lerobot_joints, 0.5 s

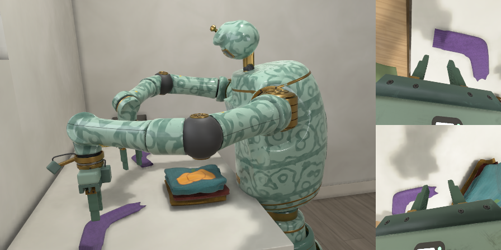R joints 114 5 -104 78 -106 98 -88, 530 12 922, 0 -2 -100, -78 -62 1, 45. L joints 102 46 -89 78 -127 111 -1, 593 322 910, 0 0 -100, 6 -100 0, 44. Torso joints 239. Base. Camera 400 1085 1282, -6 -97 -22, -99 8 -6
{"right_j1.pos": 113.8, "right_j2.pos": 5.3, "right_j3.pos": -103.8, "right_j4.pos": 77.7, "right_j5.pos": -106.0, "right_j6.pos": 97.6, "right_j7.pos": -88.4, "right_grip.pos": 41, "left_j1.pos": 101.9, "left_j2.pos": 46.3, "left_j3.pos": -88.9, "left_j4.pos": 78.1, "left_j5.pos": -126.6, "left_j6.pos": 110.8, "left_j7.pos": -0.8, "left_grip.pos": 40, "t1.pos": 239.0, "forward.pos": 0.0, "left.pos": 0.0, "turn_left.pos": 0.0}

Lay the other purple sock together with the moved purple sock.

{"right_j1.pos": 106.7, "right_j2.pos": -6.1, "right_j3.pos": -104.1, "right_j4.pos": 69.0, "right_j5.pos": -109.8, "right_j6.pos": 90.2, "right_j7.pos": -81.3, "right_grip.pos": 41, "left_j1.pos": 97.0, "left_j2.pos": 40.8, "left_j3.pos": -88.5, "left_j4.pos": 68.2, "left_j5.pos": -126.4, "left_j6.pos": 104.9, "left_j7.pos": -2.2, "left_grip.pos": 40, "t1.pos": 238.9, "forward.pos": 0.0, "left.pos": 0.1, "turn_left.pos": 0.0}
